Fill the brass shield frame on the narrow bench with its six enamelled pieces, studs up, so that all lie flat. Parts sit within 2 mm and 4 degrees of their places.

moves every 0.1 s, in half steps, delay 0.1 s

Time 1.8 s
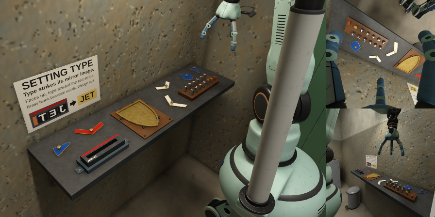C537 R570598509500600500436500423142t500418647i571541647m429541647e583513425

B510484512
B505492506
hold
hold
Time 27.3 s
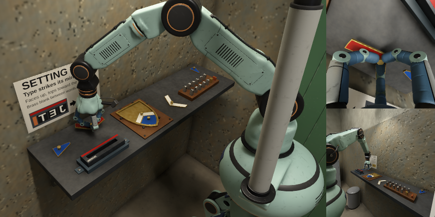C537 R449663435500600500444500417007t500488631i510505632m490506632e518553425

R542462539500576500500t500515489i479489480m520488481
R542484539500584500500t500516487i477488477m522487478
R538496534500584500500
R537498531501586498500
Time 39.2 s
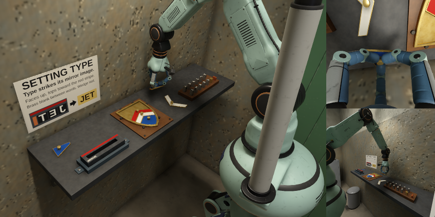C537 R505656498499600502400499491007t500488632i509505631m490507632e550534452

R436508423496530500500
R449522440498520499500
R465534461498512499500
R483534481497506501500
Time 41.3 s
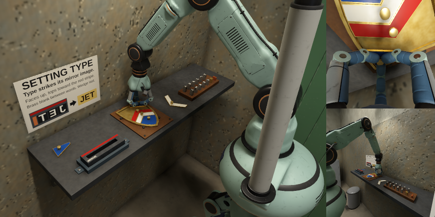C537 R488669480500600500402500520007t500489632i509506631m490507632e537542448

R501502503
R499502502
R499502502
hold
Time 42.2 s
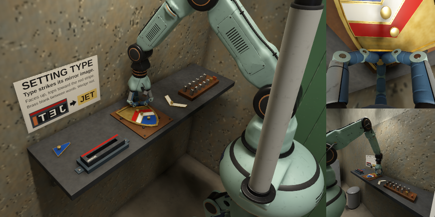C537 R488669480500600500402500520009t500487632i510506632m489508632e537542449

Rt500493500i507504500m494503500
Rt500492500i508504500m493503500
Rt500494501i505503501m493502501
Ri502501501m494502501
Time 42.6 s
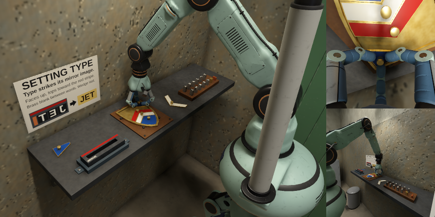C537 R488669480500600500402500520022t500480632i516510632m484510631e537542449

R500490500m496501502
R500472500
R516452505t500501500m501500501
R543436509500498500500t500502500m503499500
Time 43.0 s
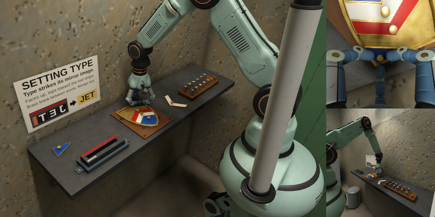C537 R489664480500600500402500520027t500478633i517510633m480511633e540538447

R574444515500496500500
R601468522500492500500
R610494525499492497500
R608506526499494497500
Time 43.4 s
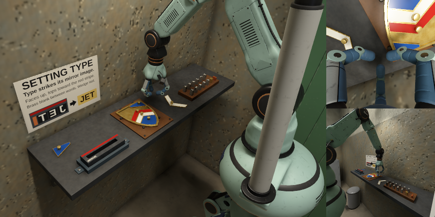C537 R509656484499600500401499516024t500480633i517510633m482510633e552529446

R590520520499494497500
R566538513
R537544508500498500500
R516538505
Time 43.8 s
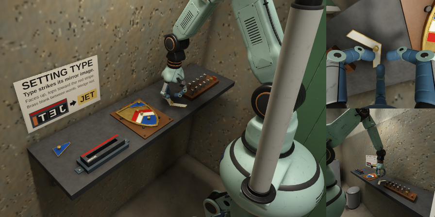C537 R524662487500600500401500513024t500480633i517510633m482510633e556528449

R506524501
hold
hold
hold
R500510500
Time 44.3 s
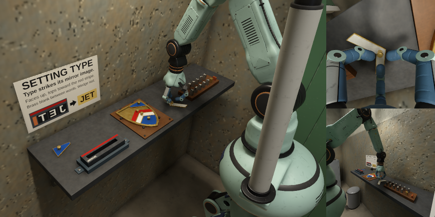C537 R525666488500600500401500512024t500480633i517510633m482510633e555530452

R499518502
R499522502
R502520501
R502516501
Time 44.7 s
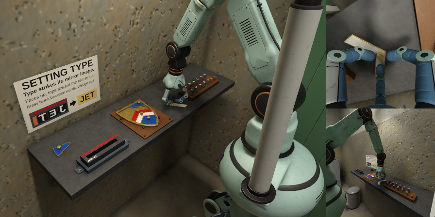C537 R525669488500600500401500512024t500480633i517510633m482510633e554532454

R500510500
hold
R500502500
hold
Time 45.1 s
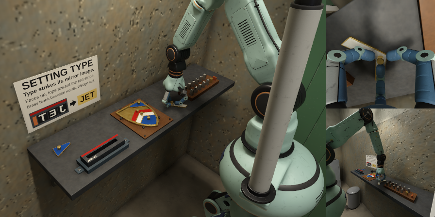C537 R525672488500600500401500512024t500480633i517510633m483510633e553534455

hold
Rt500504500i496497500m504497500
hold
Rt500504500i496497500m504497500
Rt500504500i495498500m505498500
Rt500504500i495498500m505498500
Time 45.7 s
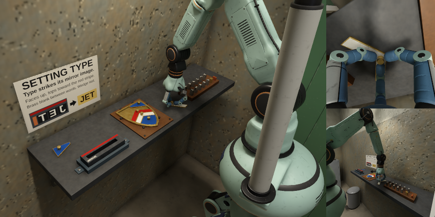C537 R525672488500600500401500513016t500484633i514508633m486508633e552534455

Rt500504500i495498500m504498500
Rt500500499i499499499m501499499
Rt500506495i490494492m510494492
Rt500513489i482489483m518489483
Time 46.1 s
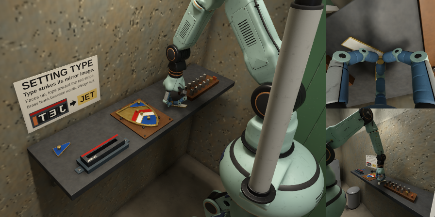C537 R525671488500600500401500513010t500486633i511506633m489506633e553534455

Rt500518486i477487477m523487477
hold
Rm522488479
hold
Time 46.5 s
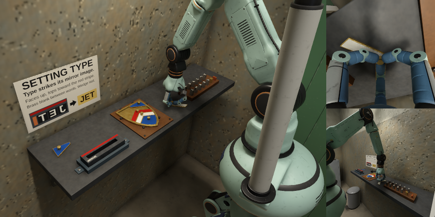C537 R525672488500600500401500513007t500488631i510505631m490505631e552534455

hold
R498476499
R493450496501506498500
R470430487501526498500
R444426477500548500500
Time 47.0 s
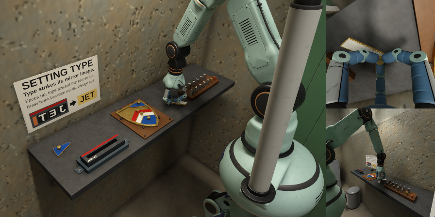C537 R524667488500600500401500514007t500488631i510505632m490506632e554531452

R428448472500570500500
R425478470500586500500
R429498470500590500500
R433500472500592500500
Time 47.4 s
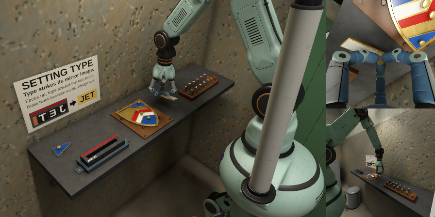C537 R511656482500600500419500559007t500488631i510505632m490506632e553528445

R435500472500592500500
R434500473502592501500
R431506471502586501500
R431516471499578502500
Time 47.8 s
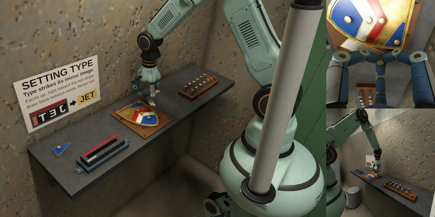C537 R496656476501600500475500597007t500488631i510505632m490506632e546531443

R442532476499558502500
R459544483500536500500
R480544491500518500500
R495532497
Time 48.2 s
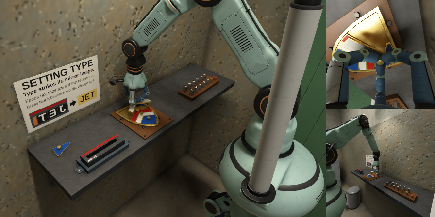C537 R484662471501600500518500598007t500488631i510505632m490506632e537538443

R500516500
hold
hold
hold
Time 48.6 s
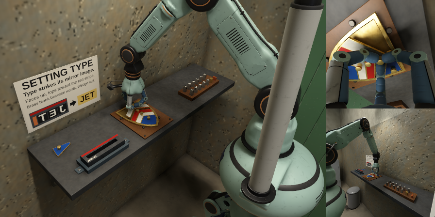C537 R483667471501600500521500598007t500488631i510505632m490506632e535541444

R502502501502502501500
R502504501
R500506500
R500506500
R500506500
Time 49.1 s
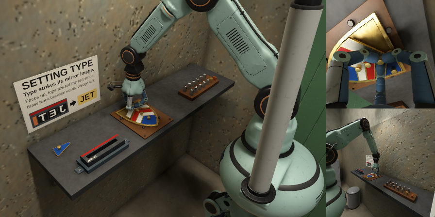C537 R483668471500600501522499598007t500488631i510505632m490506632e535541444

R500506500
R501504498
R503502499
hold
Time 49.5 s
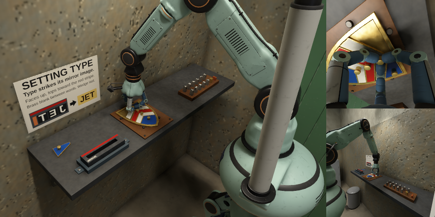C537 R483669471500600501521499598007t500488631i510505632m490506632e534542444

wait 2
R500500500t500509494i487493490m512493490
Rt500501500i499500500m501500500
Rt500498500i502501500m498501500
Rt500496500i504502500m497502500
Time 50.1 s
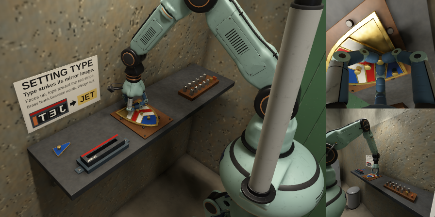C537 R483669471500600501521499598008t500487632i510506632m490506632e534542444

Rt500493500i506503500m494503500
Rt500492500i507504500m493504500
Rt500494501i505503501m495503501
Rt500496501i504502501
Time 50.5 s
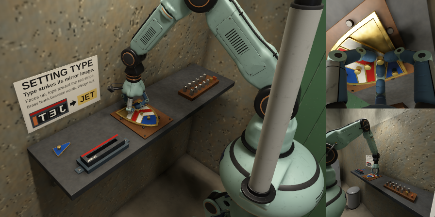C537 R483669471500600501521499598019t500481632i515508632m485509632e534542444

R498490499i502501501
R498470499i501501501
R486448485500496500500t500501500
R465434461500490500500t500502500i499500500
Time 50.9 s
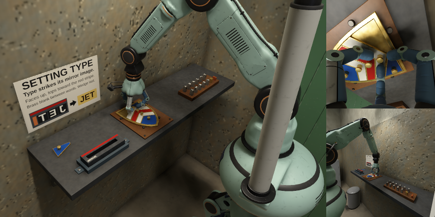C537 R483665470500600500521499598026t500477633i518510633m483510633e536539442

R442446436500482500500
R424472419500474500500
R416494410498468499500t500501500
R414502406498464499500
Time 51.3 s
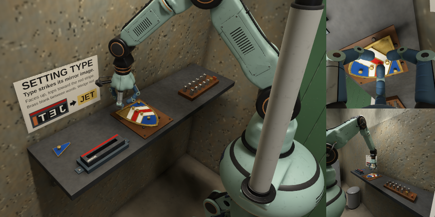C537 R471656458500600501509499600025t500479633i518510633m483510633e534538436

R414502406500460500500
R414502406499458502500
R414502406499458502500
R414502406499460502500
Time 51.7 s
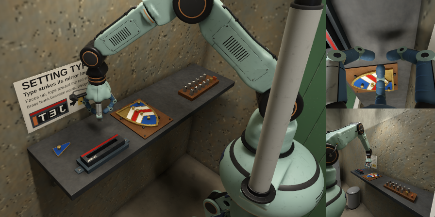C537 R450656436500600501476500597024t500480633i518510633m483510633e521548424

R414502409500464500500
R417506412498468499500
R429520424497476501500
R447538444499486502500
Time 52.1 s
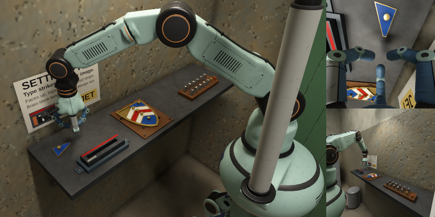C537 R432657416501600500451500587024t500480633i518510633m483510633e511564414

R468544468499492502500
R486540485
R496526495
R500512500
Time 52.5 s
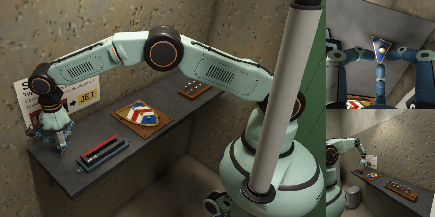C537 R426665410501600500447500585024t500480633i518510633m483510633e507573412

hold
hold
hold
R497508498
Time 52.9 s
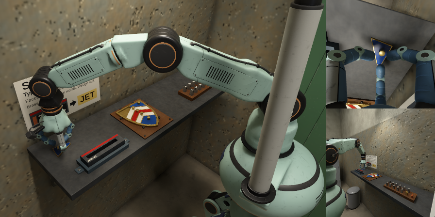C537 R426666410500600500447500585024t500480633i518510633m483510633e507573412

R491516495
R493520496502502501500
R497520498
R498514499
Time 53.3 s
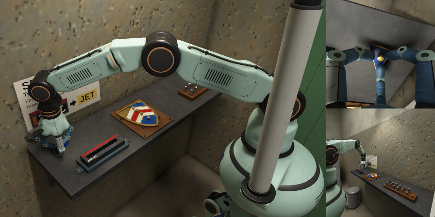C537 R425670409500600501448500585024t500480633i518510633m483510633e506576411

R500510500
hold
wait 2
Rt500505500i496497500m504497500
hold
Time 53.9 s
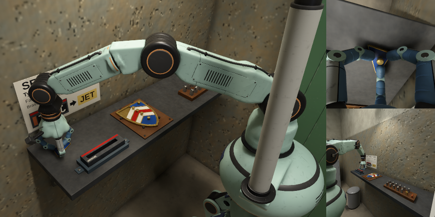C537 R425671409500600501448499585024t500480633i518510633m483510633e506577411

Ri496497500m504497500
Rt500504500i496498500m505498500
Rt500504500i496498500m505498500
Rt500504500i496498500m505498500
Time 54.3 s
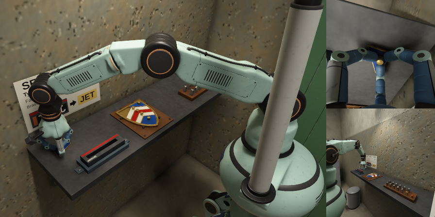C537 R425671409500600501448499585014t500485633i513507633m487507633e506577411

Rt500498500i496498500m500500499
Rt500503497i495497496m505496496
Rt500511492i486492488m514491488
Rt500518487i480489480m522488480
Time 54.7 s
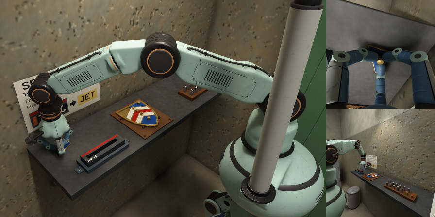C537 R425671409500600501448499585009t500487632i510506632m489506632e506577411

Rt500513491i484491486m517490485
Rm517490486
hold
hold
R500478500
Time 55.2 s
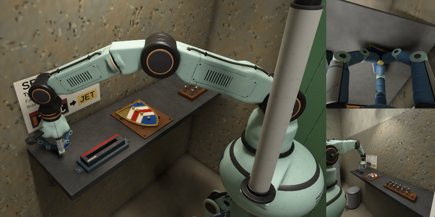C537 R425671409500600501448499585007t500488632i510506632m490506632e506577411

R504456505
R520434521500498500500
R538426543498496499500t500513490i484490485m518490484
R559446566498492499500t500515489i482488483m520488482
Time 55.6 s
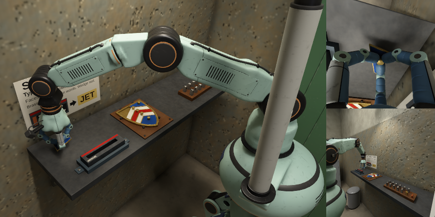C537 R426663411500600501447499585007t500488632i510506632m490506632e508570412

R574476584500490500500t500516487i480487480m522487479
R581494591501488498500t500517487i479487479m523487478
R582498594501486498500
R582498594501484498500
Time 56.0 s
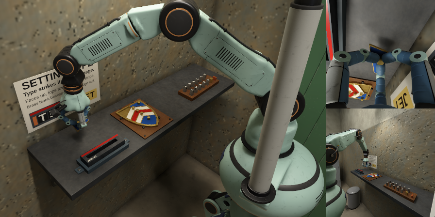C537 R441656428499600500441499581007t500489632i509506631m490506632e518553421

R581498591500486500500
R581498591498486499500
R578500589499488497500
R572510583501490498500
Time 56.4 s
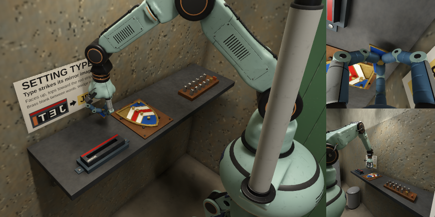C537 R459656448499600500433500574007t500489632i509506631m490506632e528543431

R563520571501492498500
R544534548501494498500
R524544530
R511540513
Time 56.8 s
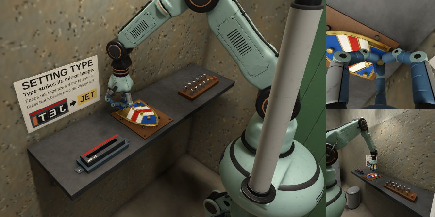C537 R472660463500600500428500570007t500489632i509506631m490506632e533540439

R503528502
R500514500
hold
hold
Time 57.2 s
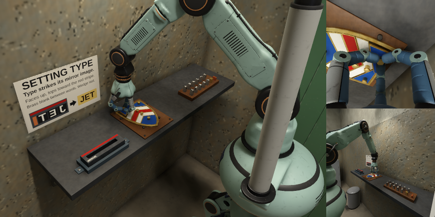C537 R474667464500600500428500569007t500489632i509506631m490506632e531543441

hold
R501500498502498501500
R500502496
hold
R501504498
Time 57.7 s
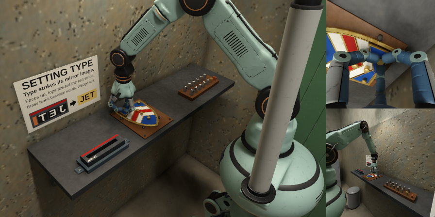C537 R474667464500600501427499569007t500489632i509506631m490506632e531543440

R500506500499500502500
R500506500
R500506500
R500506500
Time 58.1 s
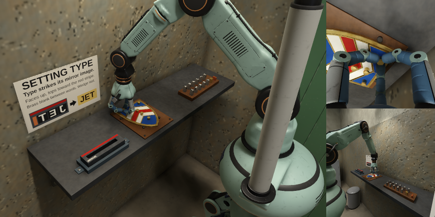C537 R474668464499600500427499569007t500489632i509506631m490506632e530544440

R500504500
R500502500
R500502500
hold
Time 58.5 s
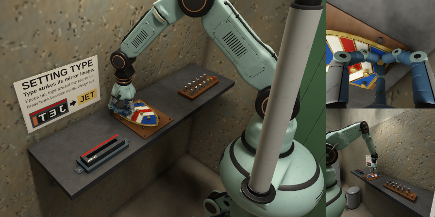C537 R474669464499600500427499569007t500489632i509506631m490506632e530544441

hold
Rt500509494i488492490m513493490
Rt500500499i499500500m501500500
Rt500498500i502501500m498501500
Rt500496500i504502500m497502500
Rt500493500i507504500m494503500
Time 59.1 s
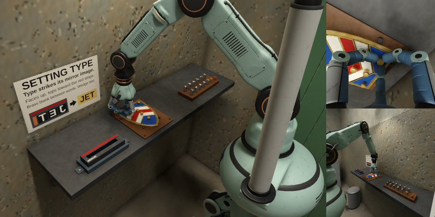C537 R474669464499600501427499569010t500487632i511507632m488507632e530544441

Rt500492500i507504500m493504500
Rt500493501i505502501m493504501
Rt500495501m495503501
R500494500i501500501
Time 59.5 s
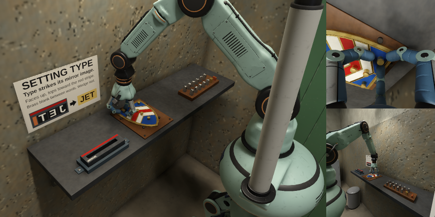C537 R474669464499600500427499569025t500479632i517510632m482510632e530544441

R500482500t500498501m498501501
R503458499t500501500m501499500
R509434496t500503500m502499500
R518410492
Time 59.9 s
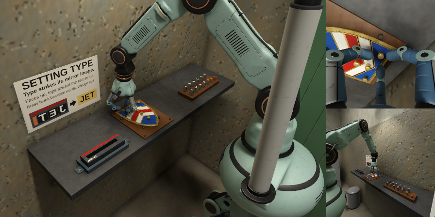C537 R474663464499600500427499569027t500477633i518510633m481511633e532542440

R531392486m502499500
R547388479
R560394472
R562414473
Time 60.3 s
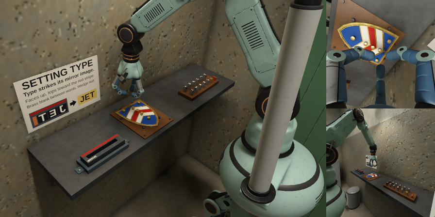C537 R482641460498600501427498569024t500480633i518510633m483510632e545528434

R553440477499500497500
R534466485
R515486495
hold
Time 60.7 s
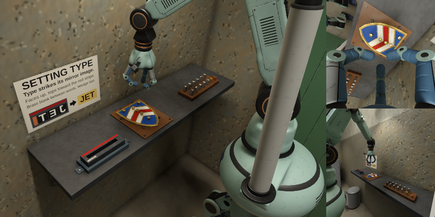C537 R492629456499600501427499569024t500480633i518510633m483510632e559519428

hold
hold
hold
hold
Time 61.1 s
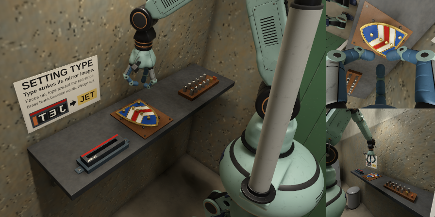C537 R492629456499600500427499569024t500480633i518510633m483510632e559519428

hold
hold
hold
hold
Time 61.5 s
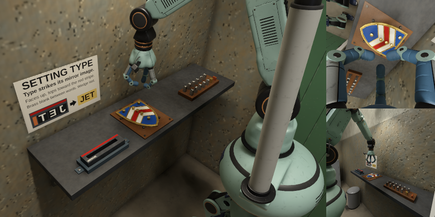C537 R492629456499600500427499569024t500480633i518510633m483510632e559519428

hold
hold
hold
hold
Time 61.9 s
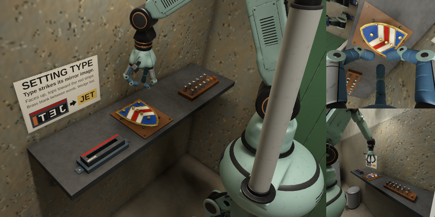C537 R492629456499600500427499569024t500480633i518510633m483510632e559519428

done
